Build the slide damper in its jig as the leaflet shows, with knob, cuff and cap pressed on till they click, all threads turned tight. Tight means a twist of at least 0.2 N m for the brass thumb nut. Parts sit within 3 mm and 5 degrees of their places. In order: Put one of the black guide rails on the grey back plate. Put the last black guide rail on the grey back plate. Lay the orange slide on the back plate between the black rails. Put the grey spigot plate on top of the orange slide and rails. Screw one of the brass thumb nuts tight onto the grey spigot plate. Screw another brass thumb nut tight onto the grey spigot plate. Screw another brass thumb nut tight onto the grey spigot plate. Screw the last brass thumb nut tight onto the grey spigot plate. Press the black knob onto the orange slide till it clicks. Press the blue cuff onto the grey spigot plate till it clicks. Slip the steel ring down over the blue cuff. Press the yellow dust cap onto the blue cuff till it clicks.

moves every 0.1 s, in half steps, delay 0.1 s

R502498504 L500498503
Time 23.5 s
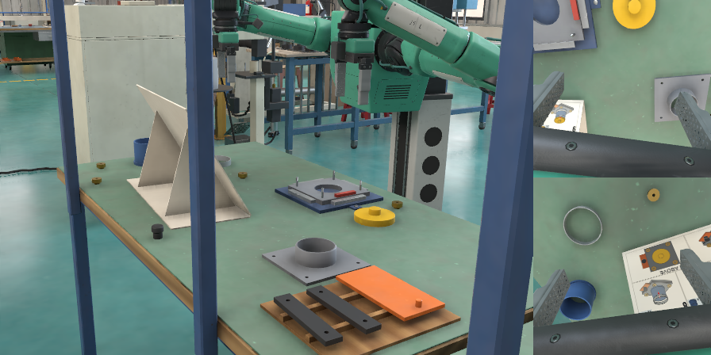C516 R473556678501600501529500404110e472512771 L547553577500600500529500404110e630538585

B499502498
B497509493
R502498501 B493518486
B490527479
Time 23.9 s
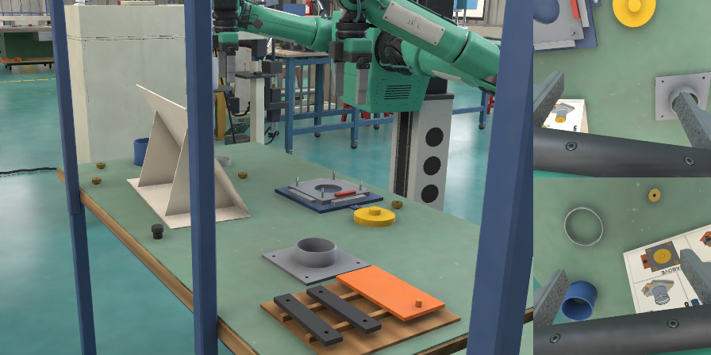C516 R473556679501600500528500404110e474512771 L545553576501600500528500404110e629538583

L507500498 B487536472
B484544466
B482550461
B481556456
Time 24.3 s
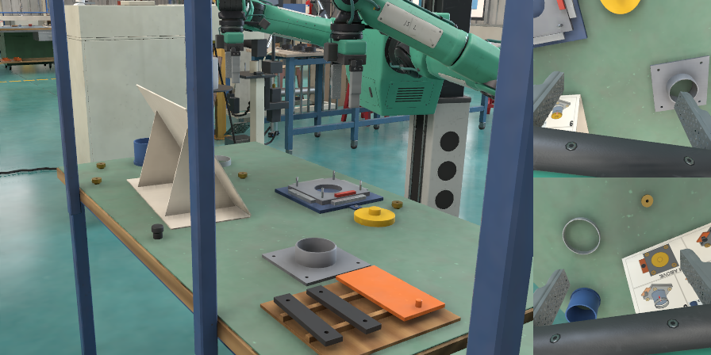C516 R478556676501600501519500402110e485512768 L541553567500600500520500402110e626538569

B480560453
B478563451
B477566449
B477566448
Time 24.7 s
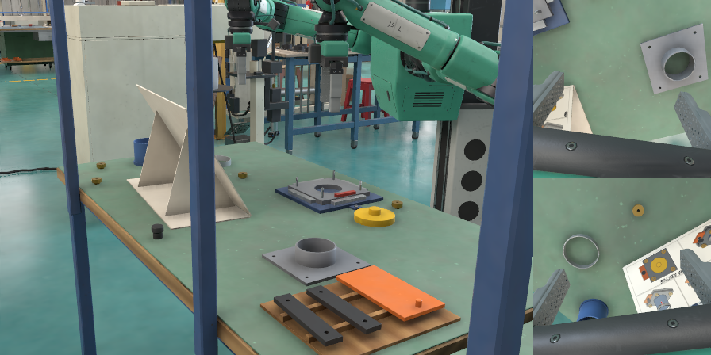C516 R485556671501600500505500400110e504512762 L532553554501600500505500400110e616538545

B478565449
B479564450
B480560453
B480556457
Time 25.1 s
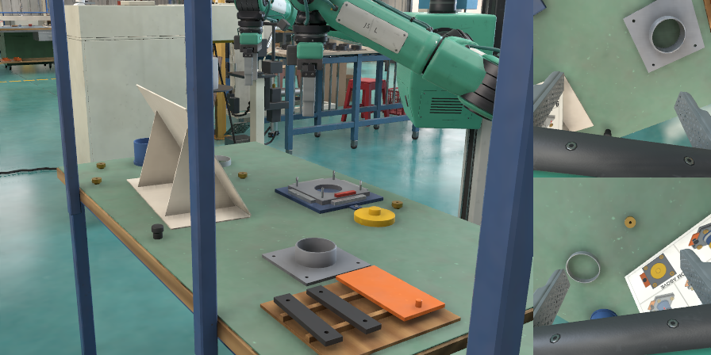C516 R491556665501600500490500401110e524512752 L520553542500600500490500400110e602538520

L503496502 B482549462
B485543466
B488534472
B490526479
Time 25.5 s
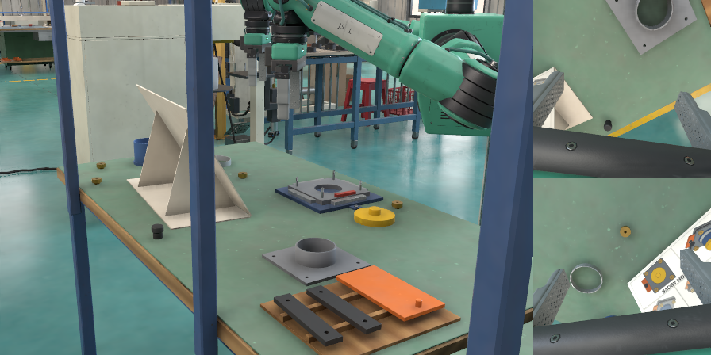C516 R495556659501600500479501402110e539512742 L510553534500600500479500402110e588538503

B493518486
B497509493
hold
hold
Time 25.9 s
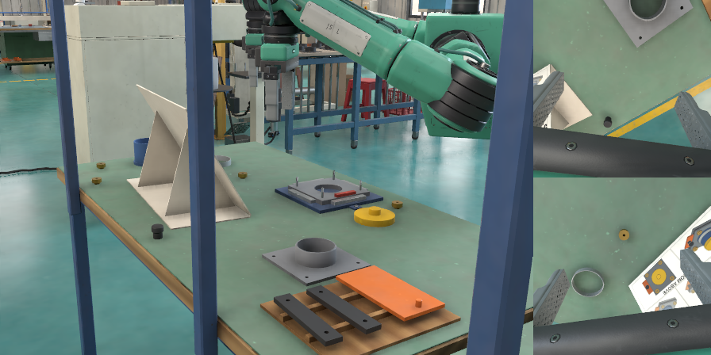C516 R496556658501600500475501403110e544512738 L507553532500600500476500403110e582538497

hold
hold
hold
hold
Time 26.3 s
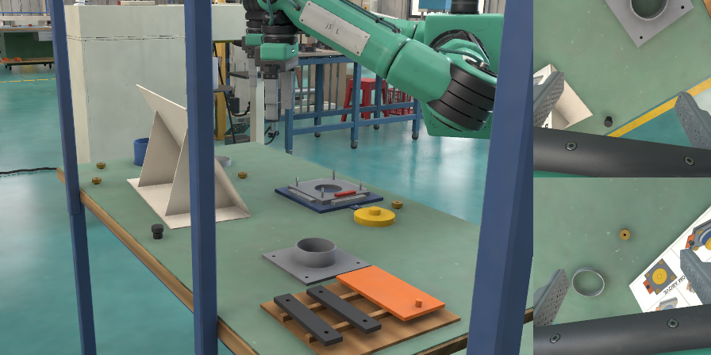C516 R496556658501600500475500403110e544512738 L507553533500600500476500403110e582538497

hold
L504508488500504500460
L506518472500510500460e519512494
L507524460502512501460e528514493
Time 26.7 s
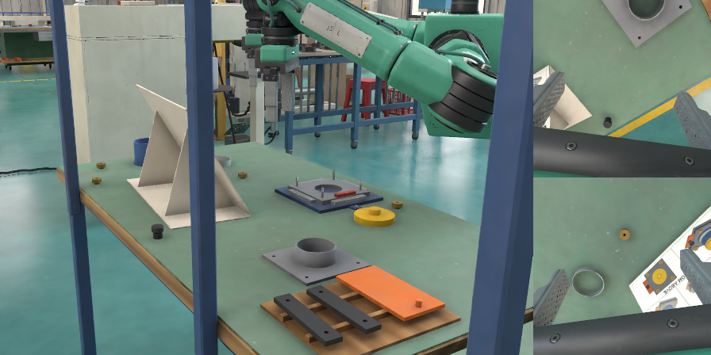C516 R496556658501600500475500403110e544512738 L507554531501600500474500403097e583539496

L509534444499516502460e535524493
L510548425499522502474
L511554414499526502500
L513556411499528502500
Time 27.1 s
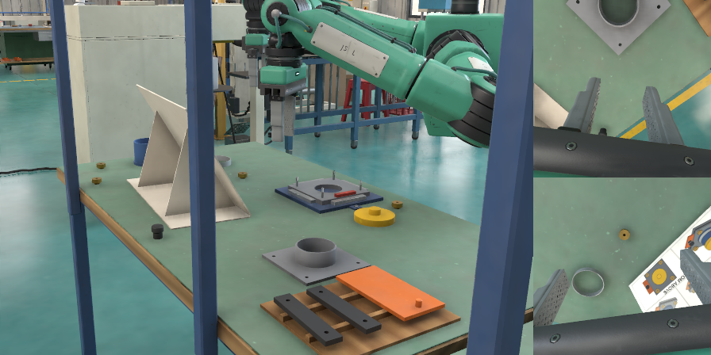C516 R496556658501600500475500403110e544512738 L509563517500600500461500408042e590544495

L513558411500528500500
L512558412498528499500
L511556411497528500500e527516500
L511556411499528502500e526508499
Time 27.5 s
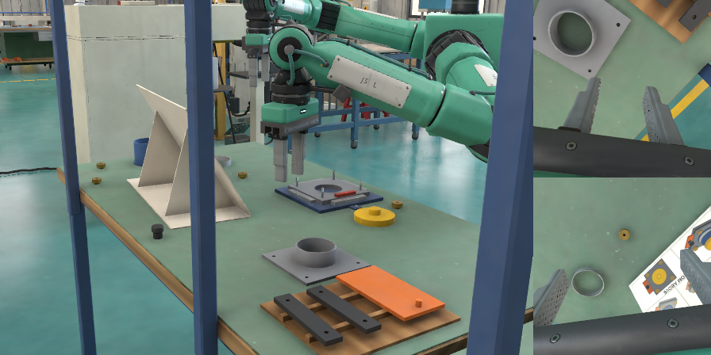C516 R496556658501600500475500403110e544512738 L511576497500600501442501418042e598552495

L511556411499528502500
L511556411497528500500
L511556411497526500500
L511556411499526502500
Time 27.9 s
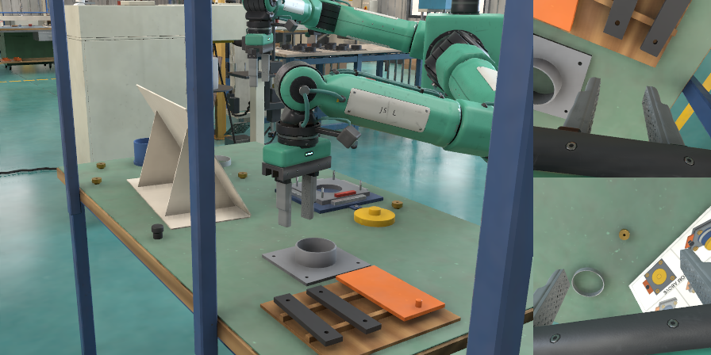C516 R496556658501600500475500403110e544512738 L514589478501600501427501432042e603554495

L511556411499528502500
L511554414499528502500
L509544430499522502500
L506532448497516500500
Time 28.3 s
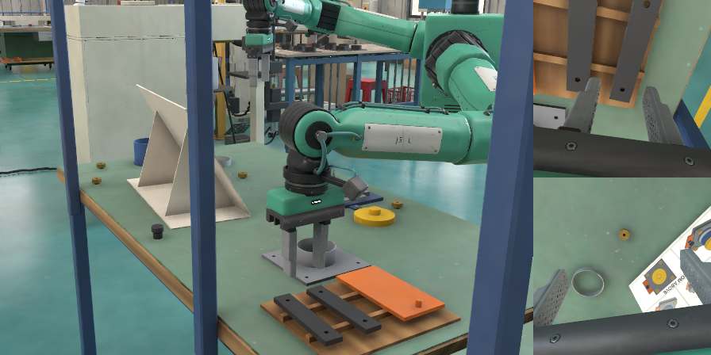C516 R496556658501600500475500403110e544512738 L516602459500600501415501448042e602554495

L501514471497510500500
L503502490
L503496500499500502500
hold
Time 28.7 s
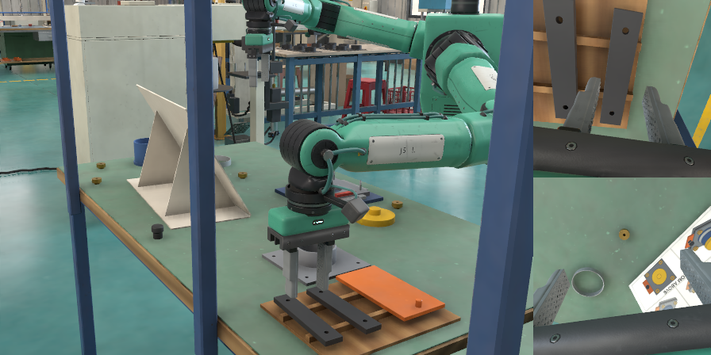C516 R496556658501600500475500403110e544512738 L517606454500600500412501453042e600553495

hold
hold
L502496504
L502494504
hold
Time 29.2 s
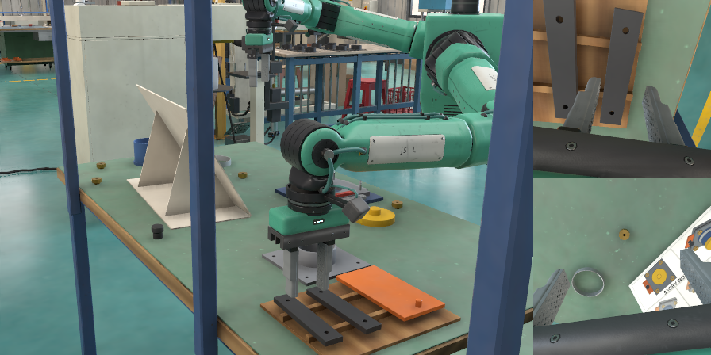C516 R496556658501600500475500403110e544512738 L517605454500600500412500453042e600554495

L503496502
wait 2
L502516507
L503536510500498500500
L505544511
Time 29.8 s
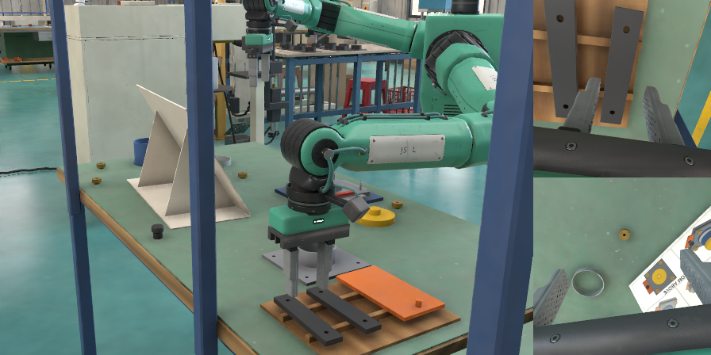C516 R496556658501600500475500403110e544512738 L517607454500600500412500453042e601554495

L504542508500498500500
L502536504
L502526501
L503512502
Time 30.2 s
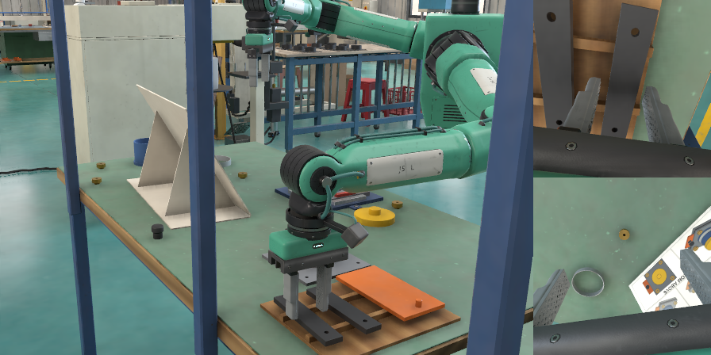C516 R496556658501600500475500403110e544512738 L517616456501600500413500452042e601556496

L503502502
hold
L502496501502500501460
L502496501502500501460
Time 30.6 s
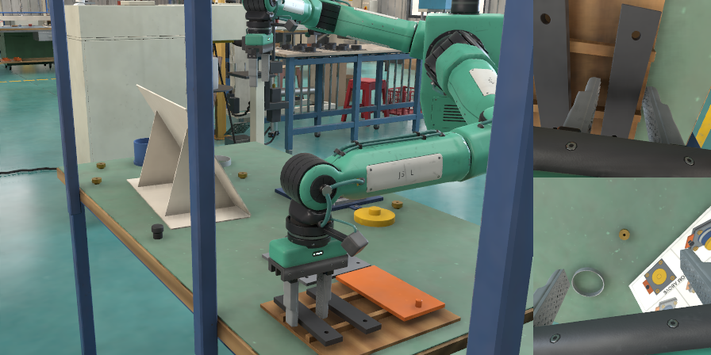C516 R496556658501600500475500403110e544512738 L517618456500600500413500452042e601556496

L503496502499500502466
hold
hold
L502498501
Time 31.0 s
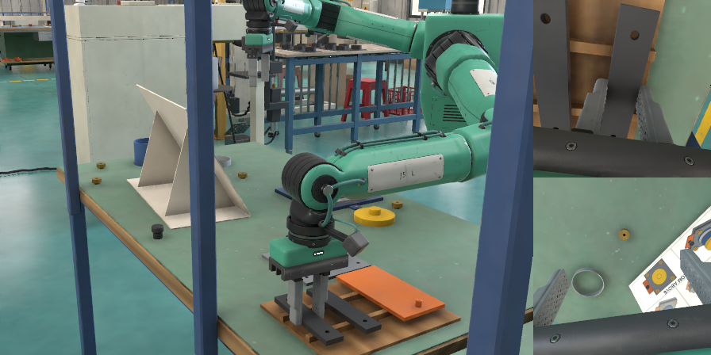C516 R496556658501600500475500403110e544512738 L517618456500600500413500452029e602557496

hold
hold
L505474516
L508452536
L515454568e530506500
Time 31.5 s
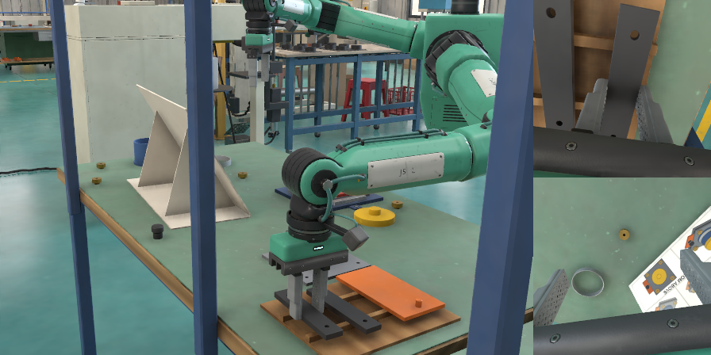C516 R496556658501600500475501403110e544512738 L517615458500600500413499451029e602557496

L517468595
L519478606501500498500
L518486607
L518490610e524514505
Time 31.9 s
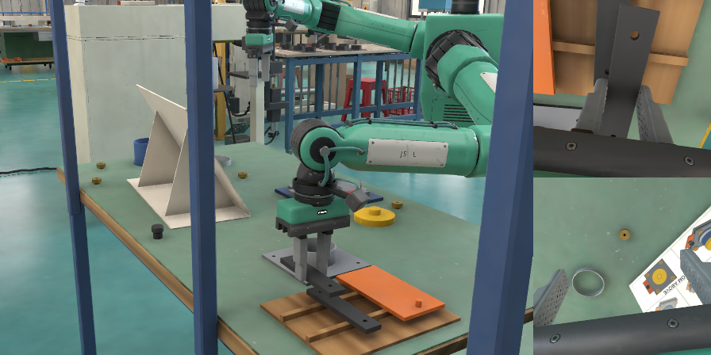C516 R496556658501600500475500403110e544512738 L520609477500600499413499451029e610560497

L520492611503498500500e519510504
L520494611e512510504
L520494609e508510503
L517494609e500500500
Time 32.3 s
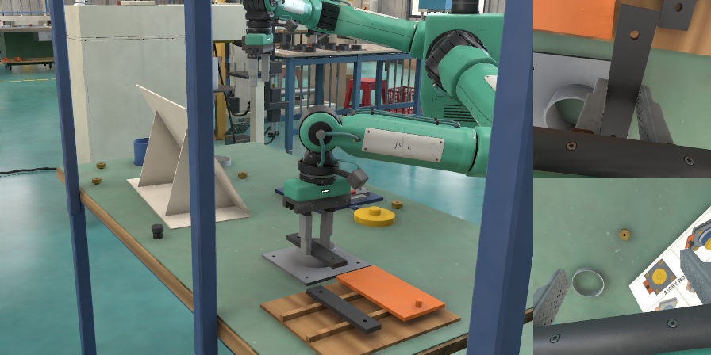C516 R496556658501600500475500403110e544512738 L523608500500600499413499451029e616563498

L516492611e491498499
L514490609e481498499
L513488611e475494497
L513488611503500500500e465482494
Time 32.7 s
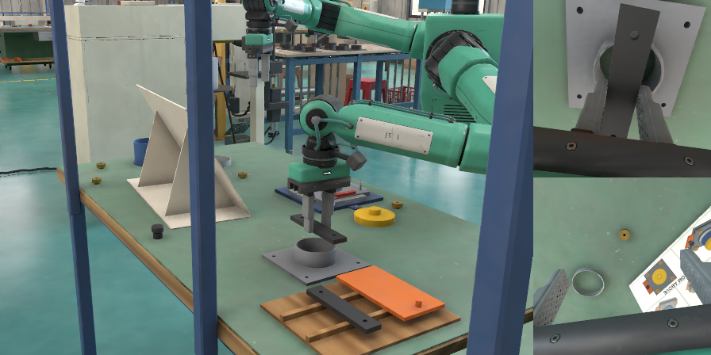C516 R496556658501600500475500403110e544512738 L525606523500600499413499450029e615564498

L511486610
L508486610501498498500
L507486609
L508488610
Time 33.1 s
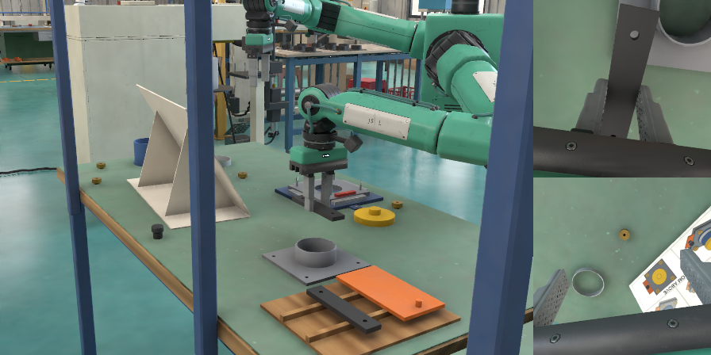C516 R496556658501600500475501403110e544512738 L526604546500600499414499450029e606559496

L508490610503498500500
L507494612
L507498612
L507500609501498498500
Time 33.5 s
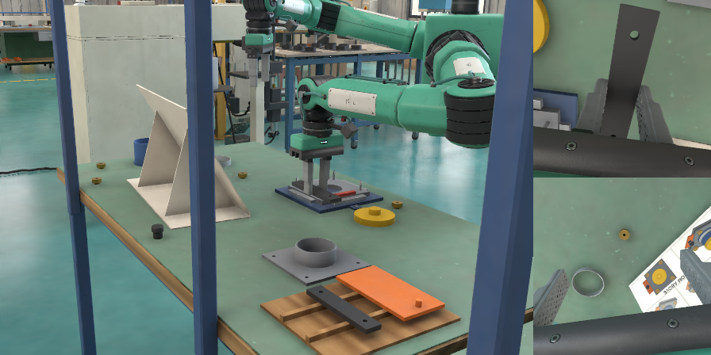C516 R496556658501600500475501403110e544512738 L527603569499600499414499449029e587545496

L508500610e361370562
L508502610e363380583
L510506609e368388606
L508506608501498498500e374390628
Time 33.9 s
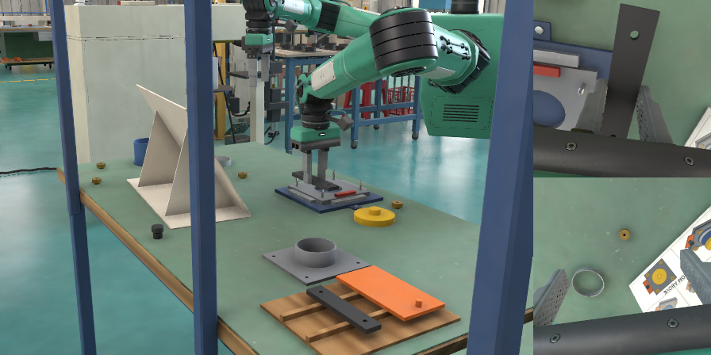C516 R496556658501600500475501403110e544512738 L528603592499600499414499448029e558518508

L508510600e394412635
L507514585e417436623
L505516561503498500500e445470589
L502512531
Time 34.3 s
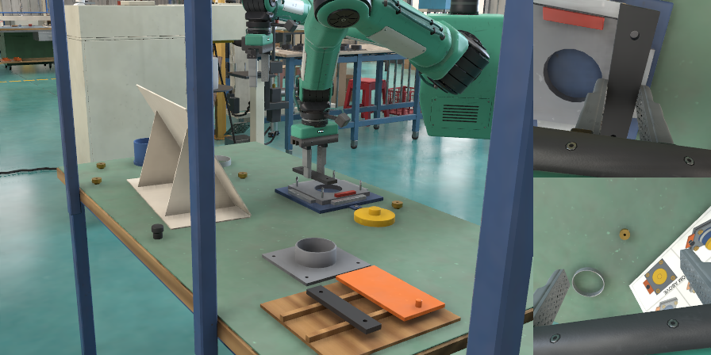C516 R496556658501600500475500403110e544512737 L529606612500600499415500448029e535498534

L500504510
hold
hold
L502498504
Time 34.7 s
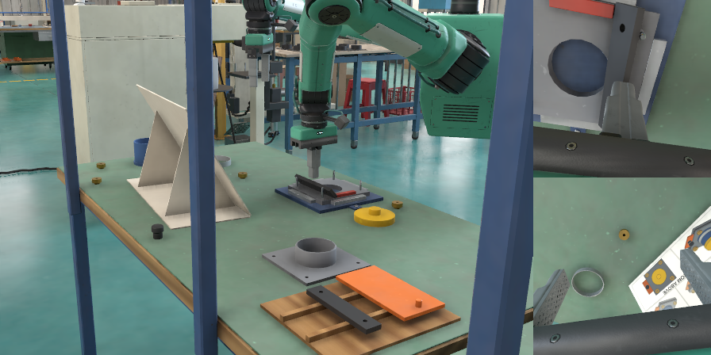C516 R496556658501600500475501403110e544512737 L529607614500600500415500447000e532497540

hold
hold
R519514487495506506460 L503492472500500500540
R536530474491514513460 L503486442499500502540
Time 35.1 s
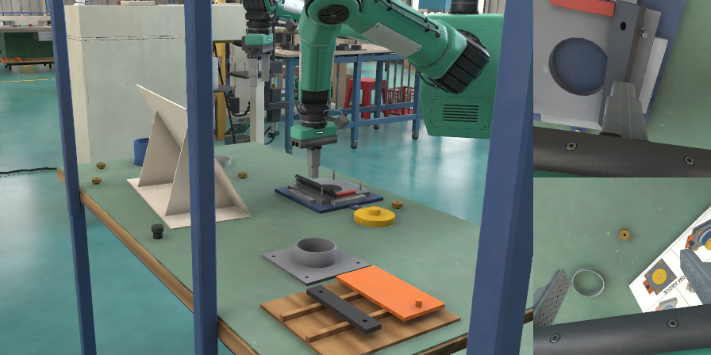C516 R496556658501600500475500403110e544512737 L528607614500600500415500447000e531497540

R545538466488518516460 L503482415499500502530
R546538464487520518464 L500482401
R547542463485520517500 L501486394e613558379
R545540466485518514500 L500488398499500502500
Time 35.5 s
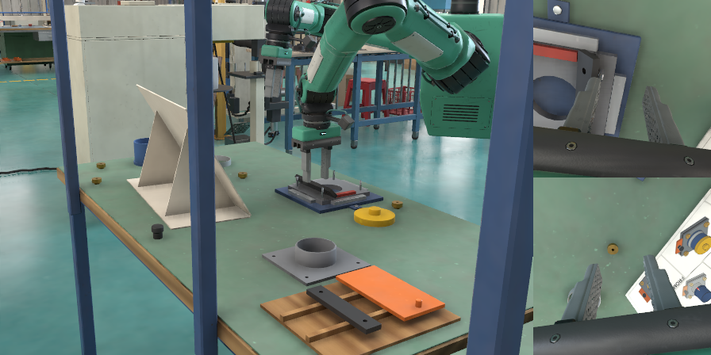C516 R506565650488599492463488408042e544515742 L529604595500600500415500447042e547500521

R536530474487514511500 L501492421
R527520483491510509500 L500494446
R521516488492508507500 L497494456e567610455
R519516487494508505500 L496494458e576660461
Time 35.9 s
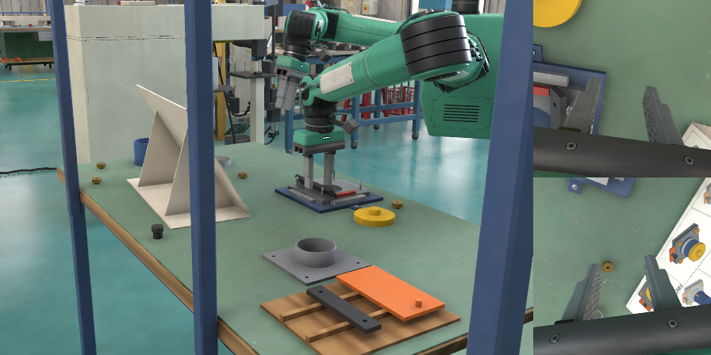C516 R512571645479597486455477414042e545519744 L529603579500600500415500447042e570519502

R522518484492508507500 L498494452499500502500e580684482
R532524476489512509500 L500494433e590658496
R540532472486516512500 L501496411e592614506
R545538469483518513500 L500496396e591584507
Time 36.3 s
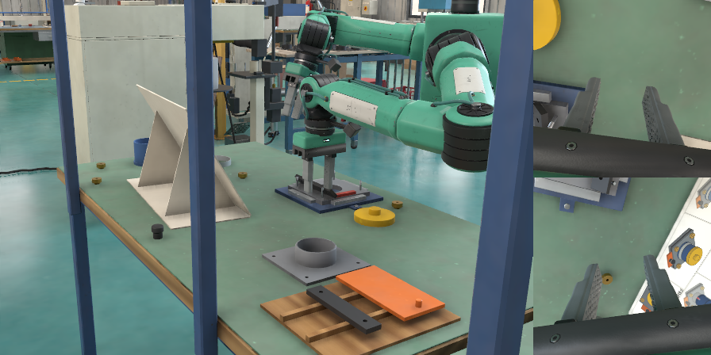C516 R518576641472594481450469419042e544521744 L529602567500600501415501447042e588555498

R546538464482518514500 L498496392e576538504
R549540464481516513500 L497496389e570520502
R549540464481516513500 L498496387e562504500
R548540465479518512500 L499498390e555492496
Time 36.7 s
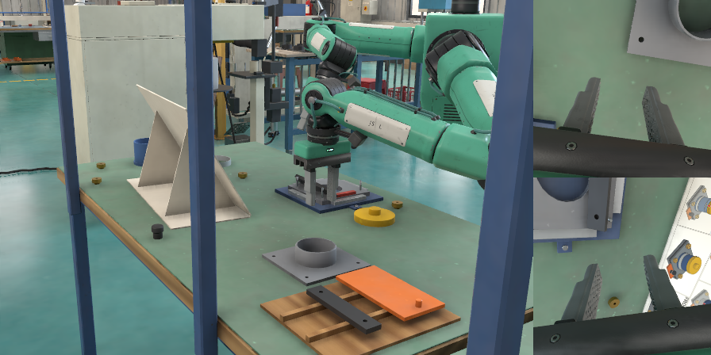C516 R527585633460588473444453431042e543527741 L529602544500600501415501447042e606568499

R548542465479518512500 L497498389496500502500e543494499
R542542466479516512500 L497498389e535502503
R535540466477514511500 L499500390e526504504
R521540471480514510500 L500500391e520502503
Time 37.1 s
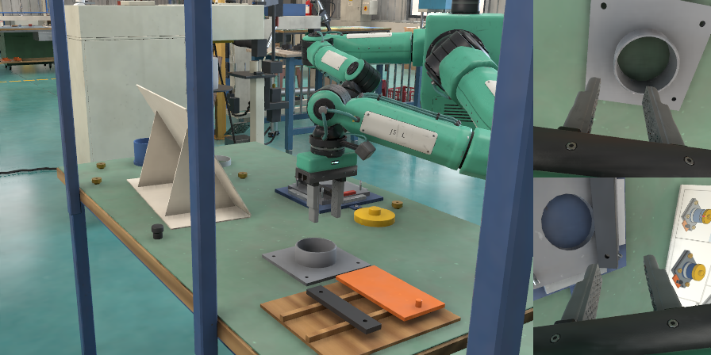C516 R537594626449579466441439447042e541539735 L529603521500600501415500447042e616569500

R511542475486512509500 L500500391e514498501
R497540480490510507500 L502500390e508494499
R487538483491508506500 L502502390e502490497
R484534488494508505500 L503502391e496488495
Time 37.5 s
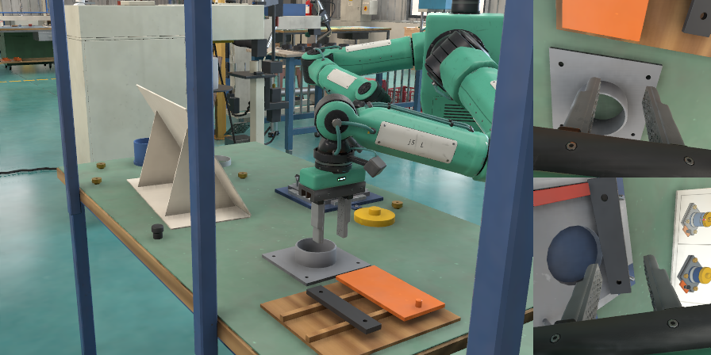C516 R537603620442572462441430459042e541551730 L530604498500600501415501447042e620569501

R484528491494506505500 L503500391e490496497
R491516496 L502500392e482498497
L502500395e480488493
R502498501 L504500414
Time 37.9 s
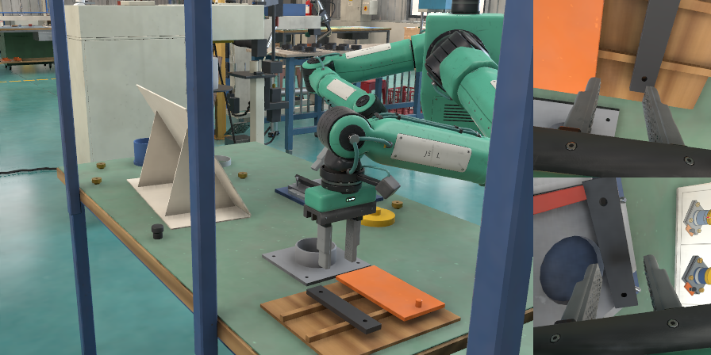C516 R534608618438569462441428464042e542557728 L531605475500600502415501447042e619569500

L503498435
L502496464
hold
hold
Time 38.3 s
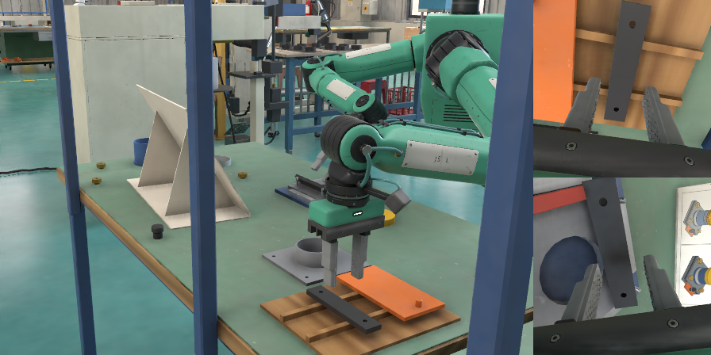C516 R534608618439569462441428464042e542557728 L531606464500600501415501447042e616566499

L500496500497500500500
hold
L502496501
hold
hold
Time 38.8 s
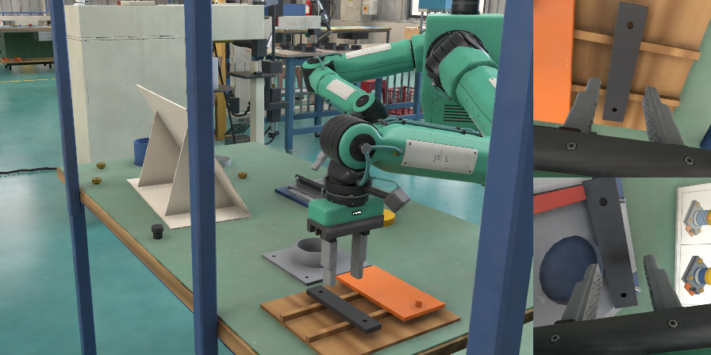C516 R534608618439569462441428464042e542557728 L531606464500600500415500447042e616566499

R504496501
hold
hold
hold
R496514495
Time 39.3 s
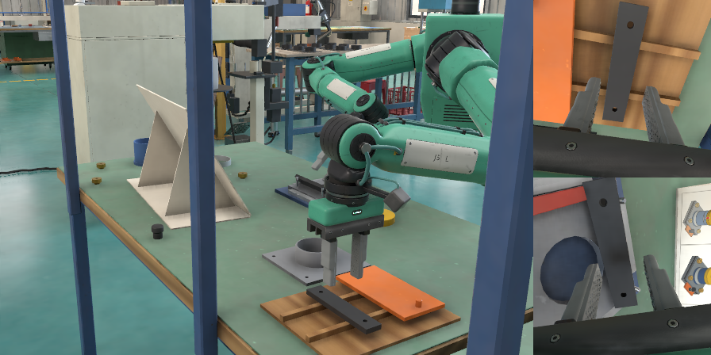C516 R535608618439569462441428464042e542557728 L531606464500600500415500447042e616566499

R490530490
R487532488501500498500
R484522491
R492512494
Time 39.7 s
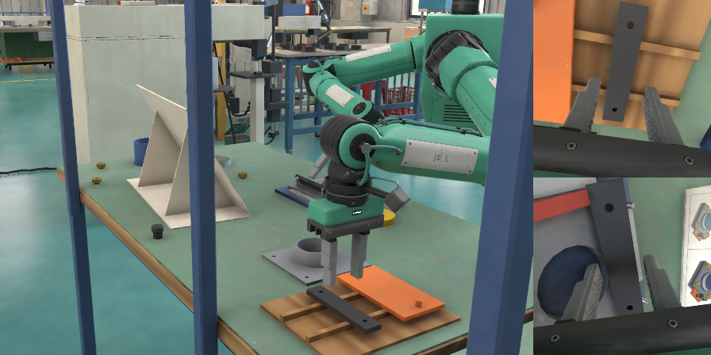C516 R532613616439570462441428463042e543559726 L531606464500600500415500447042e616566499

R498502499
R502498501
R502498501499500502460
R502498501499500502460
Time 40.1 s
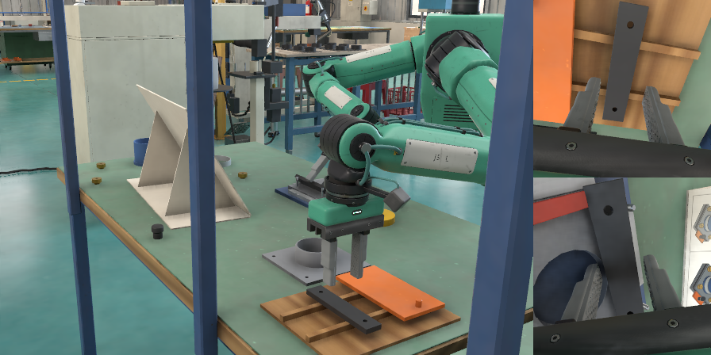C516 R531614615439570462441428463042e543560726 L531606464500600500415500447042e616566499

R502498501500500500464
hold
hold
hold
R505490504502498497500
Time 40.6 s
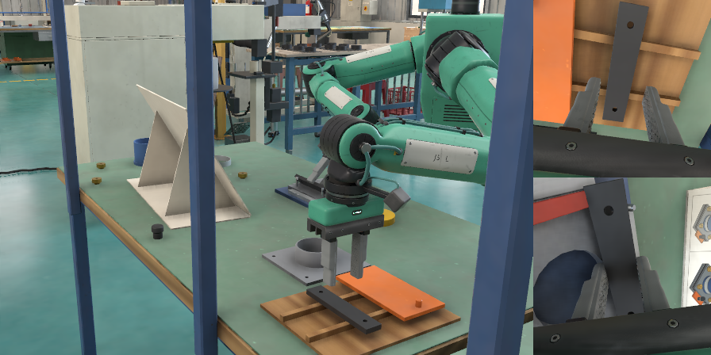C516 R531614615439569462441428464029e543560726 L531606464500600500415500447042e616566499

R505480506505498494500
R504474505509498484500
R504472505516498475500
R503472502520498470500
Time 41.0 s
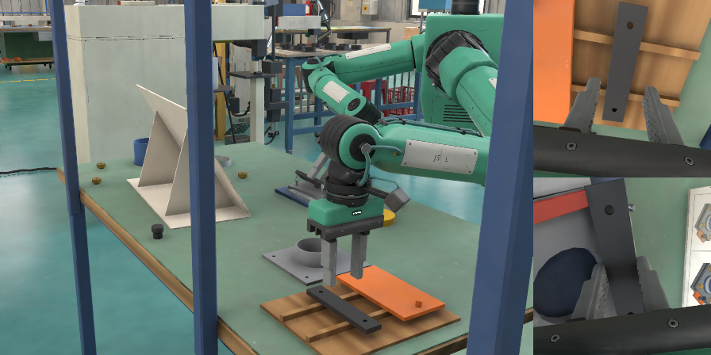C516 R531611616445576465436435460029e542557725 L531606463500600500415500447042e616566499

R500476500521498468500
R495482496518500469500
R494488495518500469500
R494492495520500470500
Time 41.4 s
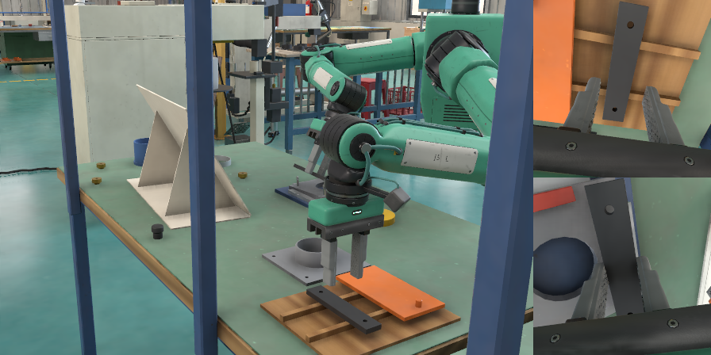C516 R531607615464591478424458451029e540548721 L531606464500600500415500447042e616566499

R494494495521500468500
R495498496518500469500
R495502496517500470500
R496504499516500475500
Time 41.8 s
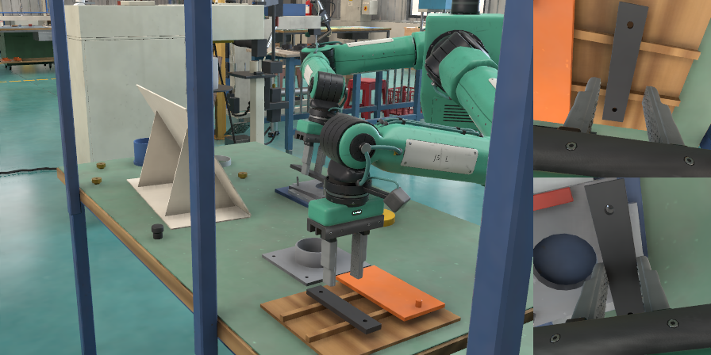C516 R529607614487599492417484447029e539546713 L531606464500600500415500447042e616566499

R498502499514500478500
R502500501508500489500
R502498501502500497500
hold
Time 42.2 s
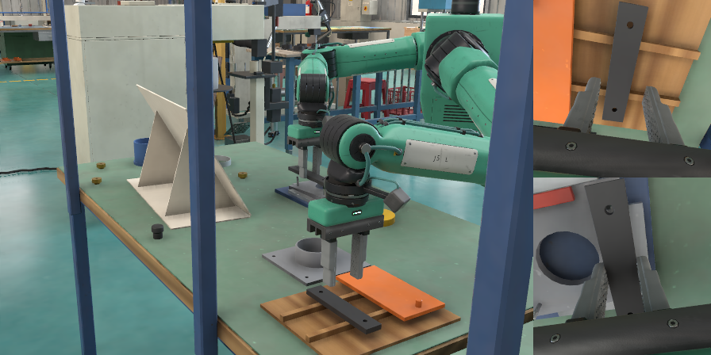C516 R528607614499600500416500446029e540547707 L531606463500600500415500447042e616566499

hold
R503502502497498490500
R504504501494498481500
R503504502496498485500
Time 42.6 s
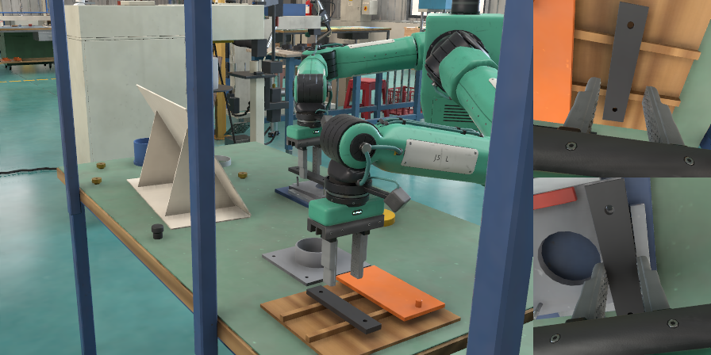C516 R528608614505600499417503445029e540547707 L531606464500600500415500447042e616566499

R503504502
R504506501
R504508501
R502510501
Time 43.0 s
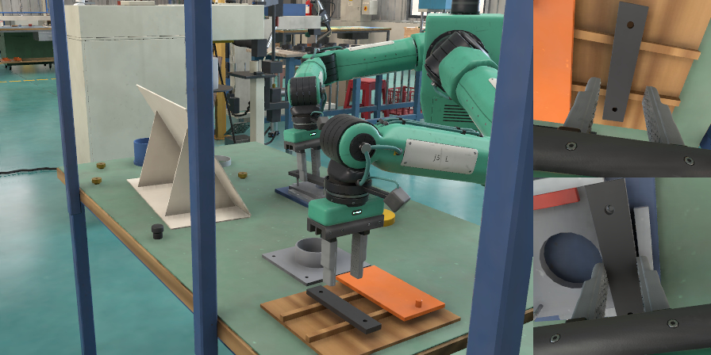C516 R529609614509600498417507444029e540550707 L531606464500600500415500447042e616566499

R502510501
hold
R503500502
hold
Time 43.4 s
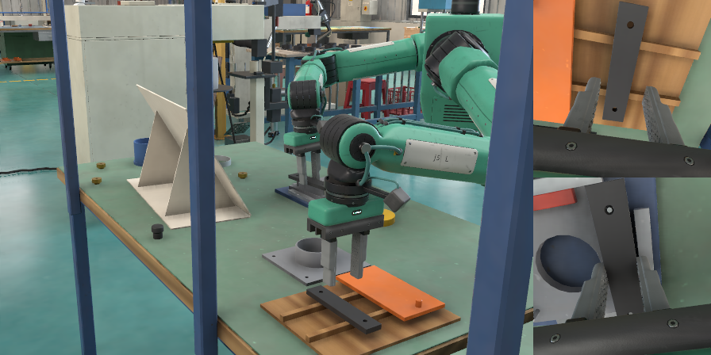C516 R529611614509600498417507445029e540551707 L531606464500600500415500447042e616566499

hold
R502506501
R502514501
R502512501
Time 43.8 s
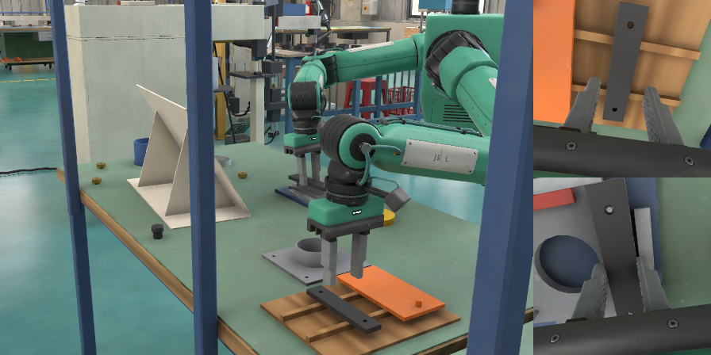C516 R529612614509600498417506445029e540551707 L531606464500600500415500447042e616566499

R499504502500502503500
R496498502501502506500
R495498504502502507500
R498502503501502508500
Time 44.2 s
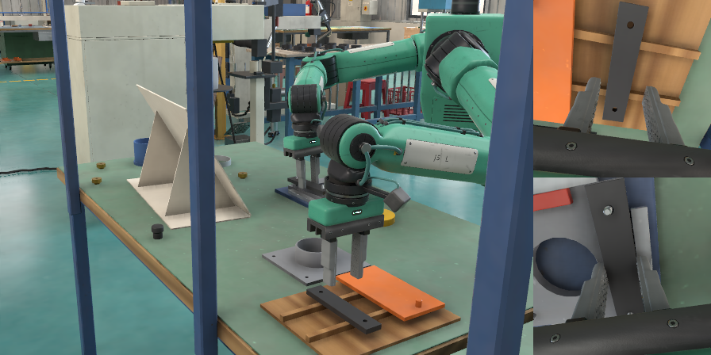C516 R528614614507600499416505446029e541552707 L531606464500600500415500447042e616566499

R502506501500502510500
R502508501
R504508501
R504512501502500501500
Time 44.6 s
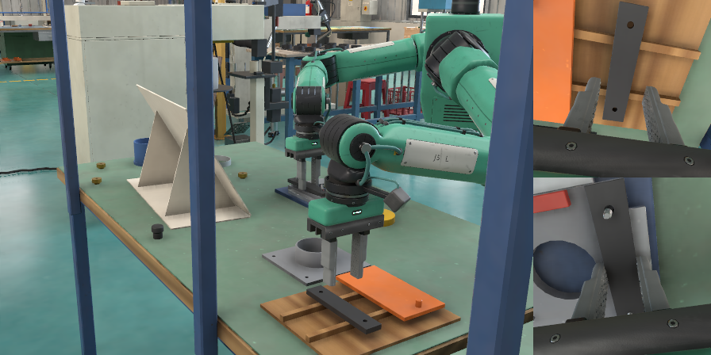C516 R528615614503600498416501447029e540551707 L531606464500600500415500447042e616566499

R504514501
hold
hold
R500504503
R496500505
